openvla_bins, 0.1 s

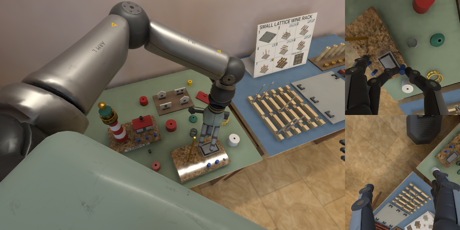R 491 109 362, 0 54 84, -90 -37 24, 126, tips 0 -75 145, 23 74 147, 0 74 147, -23 74 147. L 153 62 684, -2 59 80, 22 -78 58, 9, tips 0 14 145, 23 -78 145, 0 -13 146, -23 -89 140. Base. Head 26 57. Camera 1530, 0 -54 -84

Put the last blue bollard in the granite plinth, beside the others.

128 128 128 128 128 128 255 128 128 128 128 128 128 128 128 128 128 128 128 141 143 122 128 130 130 0 128 128 128 128 128 128 128 128 128 128 128 128 128 128 128 128 128
